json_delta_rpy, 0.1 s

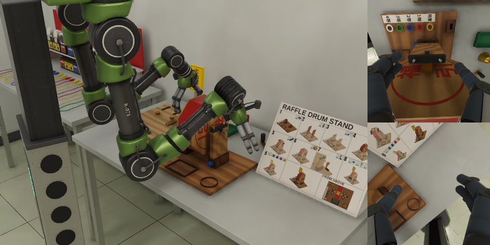R 516 -217 243, 34 -13 -93, -34 -94 1, 101, tips 0 -60 145, 12 58 147, -12 58 147. L 493 188 227, 0 0 -100, 98 19 0, 98, tips 0 58 145, 12 -57 147, -12 -57 146. Base. Camera -217 -1250 905, 39 82 -43, 90 -44 -3

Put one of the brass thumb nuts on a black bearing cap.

{"right": {"grip": 0.81}, "left": {"position": {"x": -0.5, "y": 4.5, "z": 1.2}, "rotation": {"roll": 0.1, "pitch": 0.2, "yaw": 1.0}, "grip": 0.76, "thumb": {"thumb_x": 0.0, "thumb_y": -2.7, "thumb_z": 0.0}, "index": {"index_x": 0.0, "index_y": 1.8, "index_z": 0.3}, "middle": {"middle_x": 0.0, "middle_y": 2.8, "middle_z": 0.0}}}
